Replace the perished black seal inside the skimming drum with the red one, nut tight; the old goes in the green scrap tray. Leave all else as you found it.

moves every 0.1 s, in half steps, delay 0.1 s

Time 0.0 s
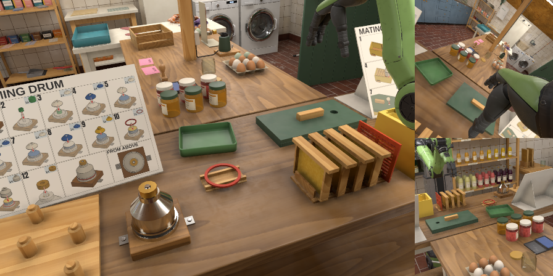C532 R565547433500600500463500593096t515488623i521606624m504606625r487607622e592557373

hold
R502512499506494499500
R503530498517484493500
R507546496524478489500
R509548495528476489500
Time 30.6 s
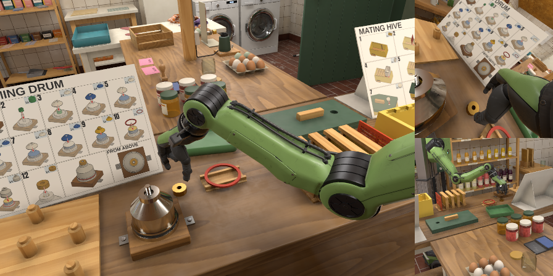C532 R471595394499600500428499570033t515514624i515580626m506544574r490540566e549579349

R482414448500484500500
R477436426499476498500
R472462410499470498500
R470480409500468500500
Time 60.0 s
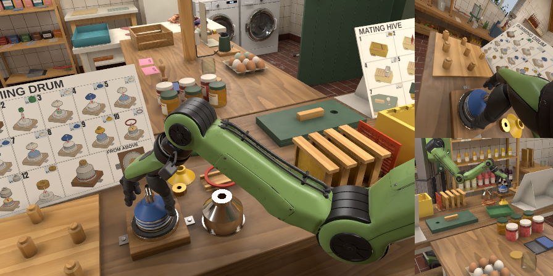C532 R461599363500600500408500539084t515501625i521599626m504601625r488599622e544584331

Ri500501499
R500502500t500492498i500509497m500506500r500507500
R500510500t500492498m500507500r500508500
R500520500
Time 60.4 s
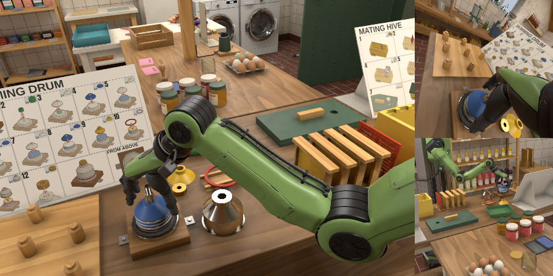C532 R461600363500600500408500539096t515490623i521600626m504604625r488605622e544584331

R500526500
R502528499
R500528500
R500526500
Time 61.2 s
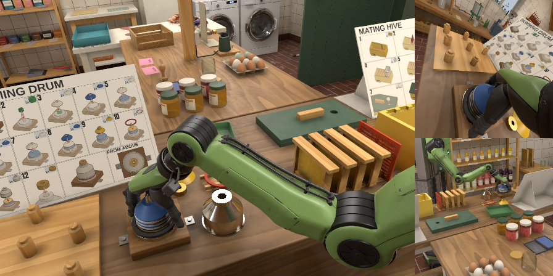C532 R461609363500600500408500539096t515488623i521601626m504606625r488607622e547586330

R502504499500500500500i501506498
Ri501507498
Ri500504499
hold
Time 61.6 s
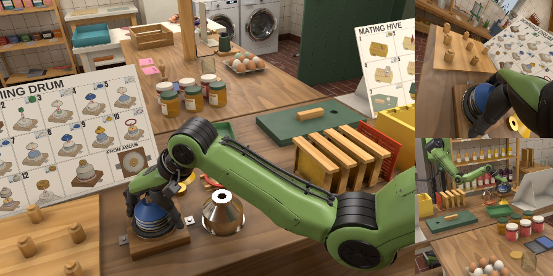C532 R461609363500600500408500539096t515488623i522607624m504606625r488607622e547587330

Rt500507502i499494502m500495500r500495500
Ri500495501
Ri500495501m500495500
Ri500502499m500501500r500495500
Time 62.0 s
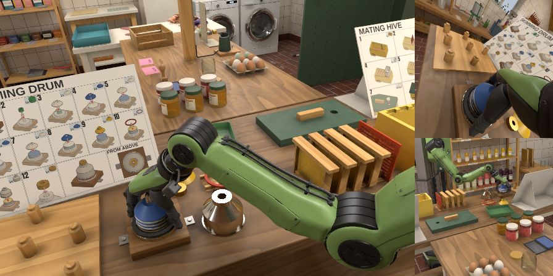C532 R461609363500600500408500539093t515493624i521601626m504602625r488602622e547586330

Rt500506501i500501500m500499500
Rt500507501
Ri500499500
Ri500497501
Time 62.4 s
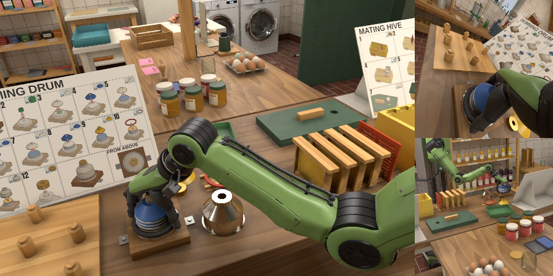C532 R461609363500600500408500539091t515496625i521602626m504601625r488598622e547586330

Ri500496501m500498500r500499500
Rm500497500
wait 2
R502502499
hold
R502500499
R502498499
R502498499
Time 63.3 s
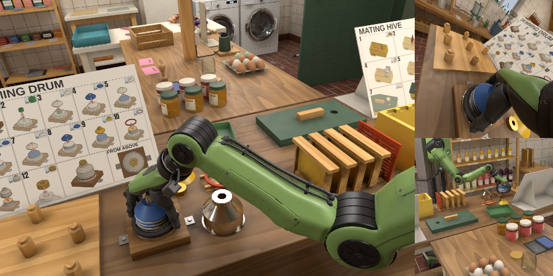C532 R461609363500600500408500539090t515496625i521601626m504601625r488597622e547586330

R502496499
R502492499
hold
R500494500
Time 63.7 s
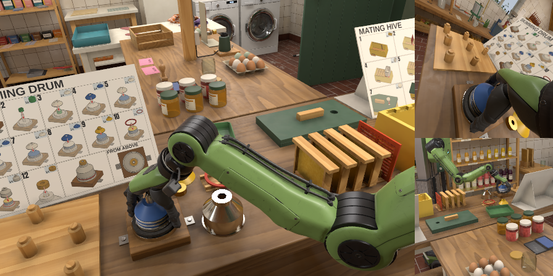C532 R462608363500600500408500539090t515496625i521601626m504600625r488597622e547586330

hold
hold
hold
hold
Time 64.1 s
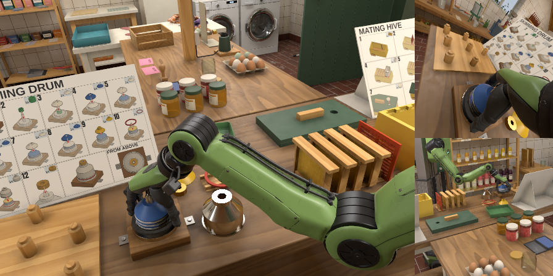C532 R462608363500600500408500539090t515496625i521601626m504600625r488597622e547586330

hold
hold
R503500501
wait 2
R500500500
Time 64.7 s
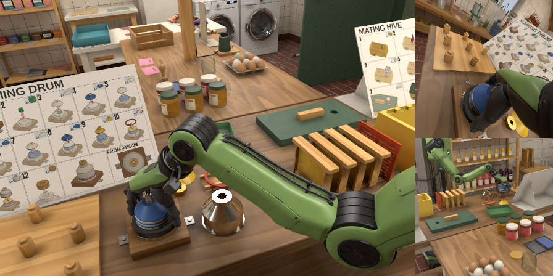C532 R462607363500600500408500539090t515496625i521601626m504600625r488597622e547586330

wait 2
R498500501
R498498501
R498496501
R500492500
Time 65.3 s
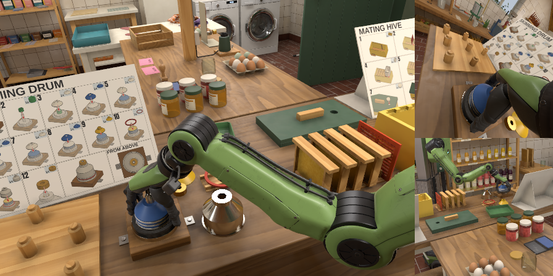C532 R462607364500600500408500539090t515496625i521601626m504600625r488597622e547586330

R500488500
R500484500
R500482500
R500478500
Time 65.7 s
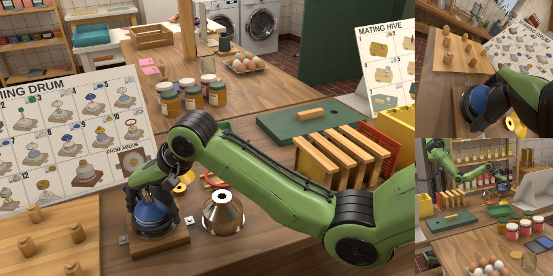C532 R462605364500600500408500539090t515496625i521601626m504600625r488597622e546585330

R500478500
R500476500
R500472500
R500466500
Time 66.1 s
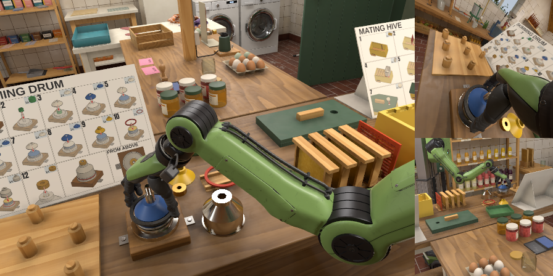C532 R462600364500600500408500539090t515496625i521601626m504600625r488597622e545584331

R500462500
R500456500
R500456500
R500470500
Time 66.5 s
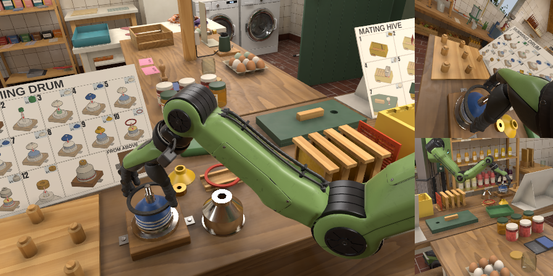C532 R462592364500600500408500539090t515496625i521601626m504600625r488597622e542581332

hold
hold
hold
R500474500
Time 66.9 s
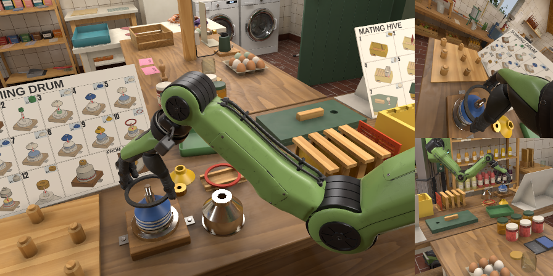C532 R462589364500600500408500539090t515496625i521601626m504600625r488597622e541581333

R502446503t501505501i499497501r500499500
R506428522503502498500
R513434543507504496500
R521458571513504495500
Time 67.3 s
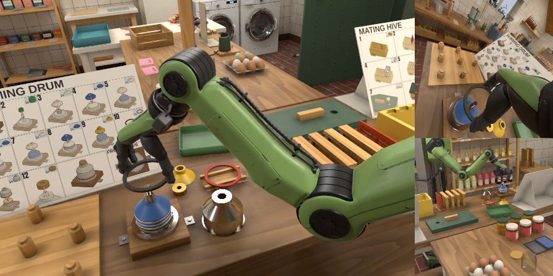C532 R463577368501600503409500541090t516496625i521600626m504600625r488596622e537575337

R528484590518504492500
R531498600520504491500
R532498601520504491500
R531500600520502491500
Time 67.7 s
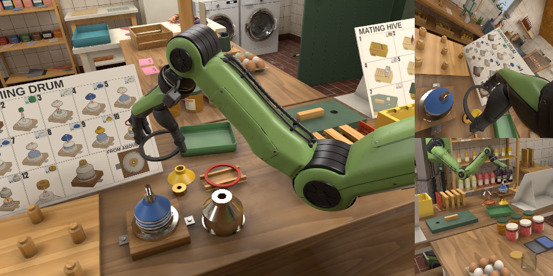C532 R469575387507599515410500543090t516496625i521600626m504600625r488596622e540572348

R531500600522500490500
R531500600522500490500
R532500601520500491500
R532500601520498491500
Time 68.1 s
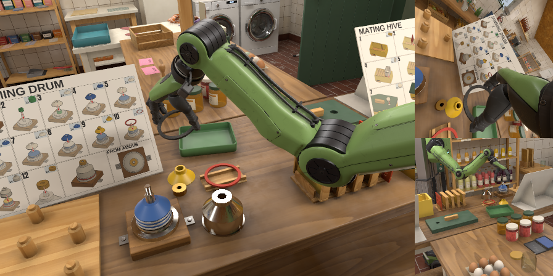C532 R475575408514595529410500543090t516496625i520600626m504600625r488596622e545568358

R532500601522498490500t499505501
R533500599522496490500
R533502599520498491500
R532514597520498491500
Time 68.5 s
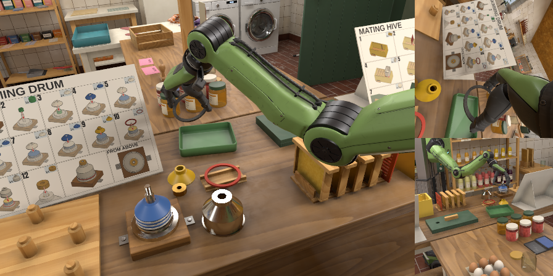C532 R482575432521587544409500541090t515496625i520600626m504600625r488596622e549564366

R530528589518496492500
R522550568515496494500
R515568547510496497500
R508572523506496499500
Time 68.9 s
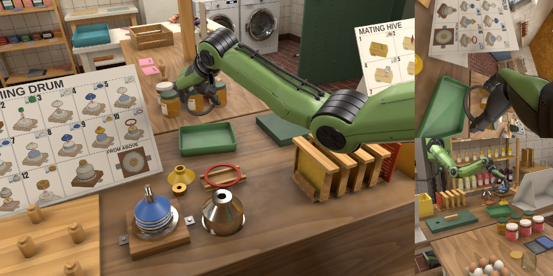C532 R486584445523583552408501539090t515496625i520600626m504600625r488596622e553563369

R504566507
R500552500
R499538498500498500500
R499520498
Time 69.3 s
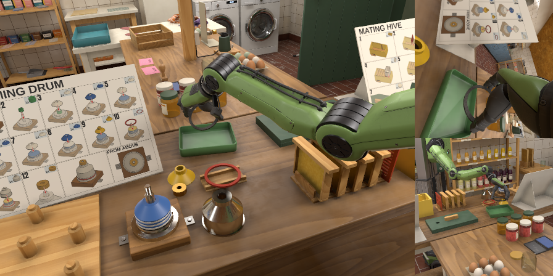C532 R487595446522582553407500538090t515496625i520600626m504600625r488596622e555566368

hold
hold
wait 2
R497524499500498500500
R496548497500496500500
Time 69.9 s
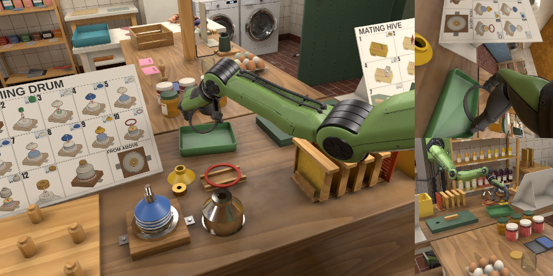C532 R487596446522582553407500537090t515496625i520600626m504600625r488596622e555567368

R498560497500496500500
R498550497
R498538497500498500500
R499528498500498500500
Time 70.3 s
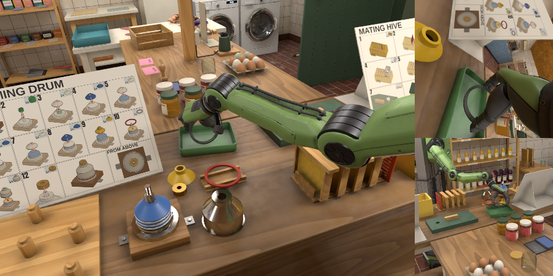C532 R486607445520582554406500535090t515496625i520600626m504600625r488596622e556569366

R499516498
R500506500
hold
hold
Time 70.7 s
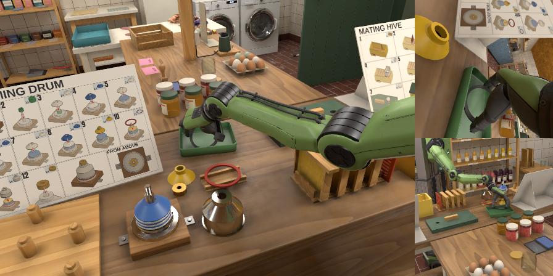C532 R486610445520582554406500534090t515496625i520600626m504600625r488596622e555569366

hold
Rt500503500i500498500
Rt500501500i500499500m500499500
Rt500499500i500501500m500501500r500501500
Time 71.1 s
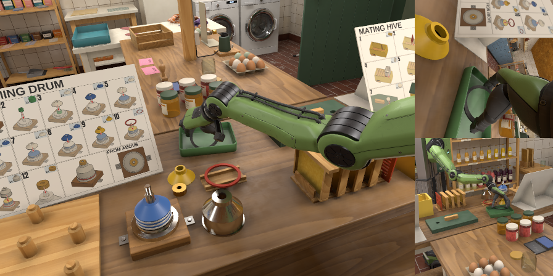C532 R486610445520582554406500534090t515494624i521599626m504600625r488596622e555569366

Rt500499500i500503499m500503500r500503500
Rt500498500m500505500r500504500
Rt500497500m500505500r500504500
Ri500503499
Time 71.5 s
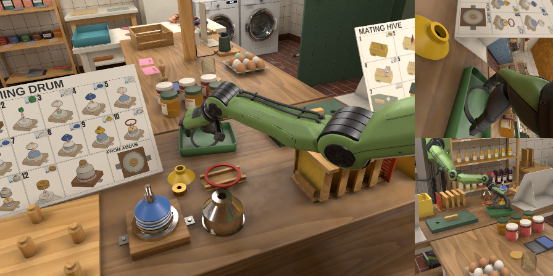C532 R486610445520582554406500534096t515490624i520598626m504605625r488601622e555569366

Rt500498500i500505499m500502500r500506500
Rt500498499i500506498
Ri501505498
Rr500501500
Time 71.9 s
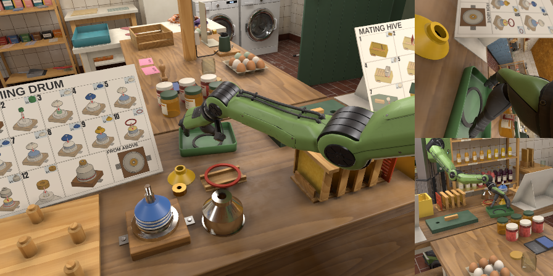C532 R486610445520582554406500534096t515488623i521604624m504606625r488606622e555569366

Ri500502499
Ri500501500
Ri500501500
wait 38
R500474500500502500500t501507501i500492501m500496500r500496500
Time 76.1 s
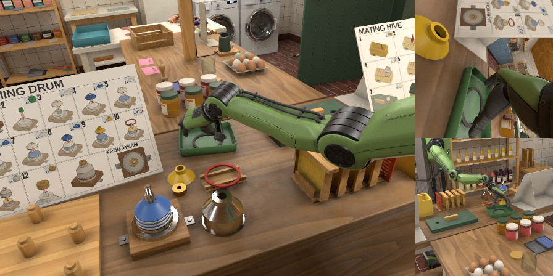C532 R486610445520582554406500534096t514488623i521606624m504606625r488606622e555569366

R498446497498504501500t501515501i500484501m500488500r500488500
R491424484493510504500t500514501i500486500m500488500
R486426467485514506500i500488500m500488500r500490499
R478444453478518510500i500487500m500488500r500489500
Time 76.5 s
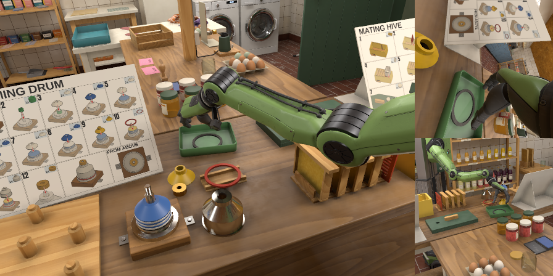C532 R484596441521586547409500541069t515505625i521586625m504591625r488592622e554567367

R475470443475520512500t500503498i500494500m500488500r500488500
R474486441474522515500t500510500i500495500m500489500r500488500
R477494442476522514500t500511500i500497500m500495500r500495500
R478496446477524515500t500504500m500497500r500497500
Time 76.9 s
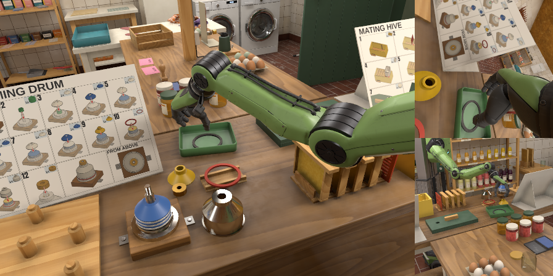C532 R480594430518594530416500554051t515513624i521579625m504579625r488580622e550567364

R477496447477524515500t500503500
R477496447478524517500t500502500i500498500m500498500
R476496445479524516500i500499500m500499500r500499500
R477500444480524518500t500503500i500498500m500499500
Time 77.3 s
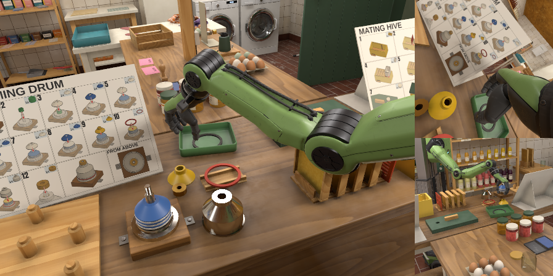C532 R474593416509599510427500569046t515516624i521577625m504577625r488579622e548568360

R478506446480524518500t500501500i500501500m500501500
R482522455486518515500
R487536468490510510500t500499500
R494540485496504505500
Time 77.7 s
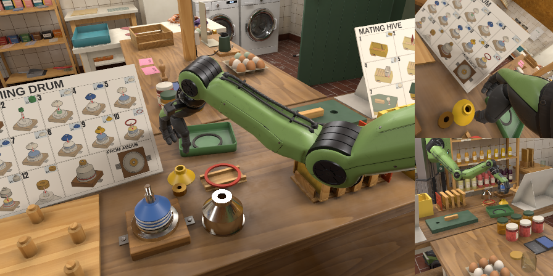C532 R471598408501600500436500577047t515516624i521578625m504578625r488578622e548572356

R497532495
R499520498
hold
hold
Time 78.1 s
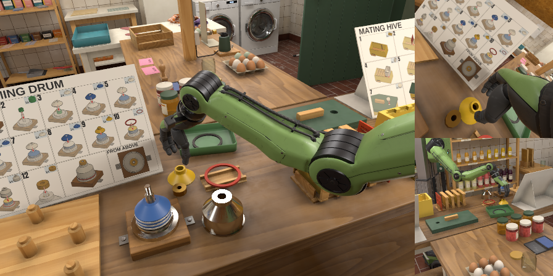C532 R471602408500600500436500576047t515516624i521578625m504578625r488578622e548574355

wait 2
R500516500
R500534500
R499542498500500500500
R499536498501498502500
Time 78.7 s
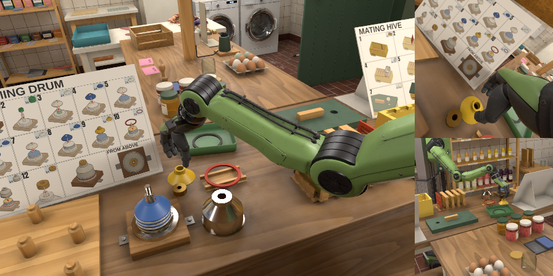C532 R471606408500600500435500576047t515516624i521578625m504578625r488578622e549575354

R500528500
R500520500
R500510500500500500500
hold
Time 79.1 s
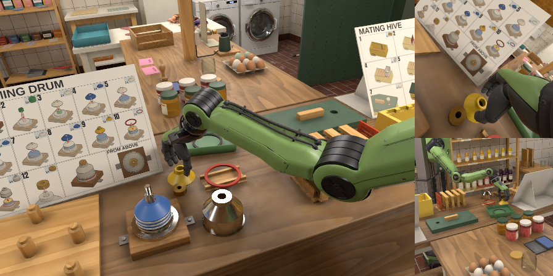C532 R470611408500600500435499576047t515516624i521578625m504578625r488578622e550576354

R500500500
hold
Rt500504500i500496500m500496500r500496500
Rt500505500m500495500r500495500
Rt500505500i500495500m500495500r500495500
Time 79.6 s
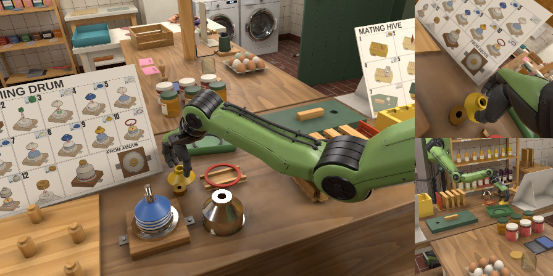C532 R470611408500600500435500576039t515520624i521574625m504574625r488574622e550576354

Rt500504500i500496500m500495500r500495500
Rt500504500i500496500m500495500r500495500
Rt500504500i500496500m500495500r500495500
Rt500504500i500496500m500495500r500495500
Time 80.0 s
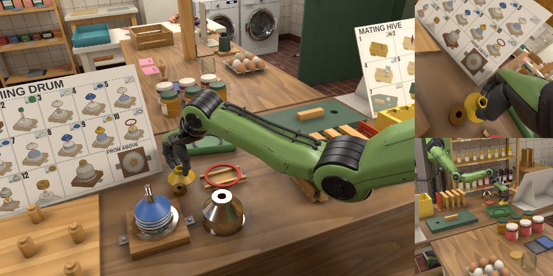C532 R470611408500600500435500576029t515524624i521569625m504568625r488568622e550576354

Rt500504500i500496500m500495500r500495500
Rt500505500i500496500m500495500r500494500
Rt500505500i500496500m500495500r500494500
Rt500500499i500495500m500500499r500494500
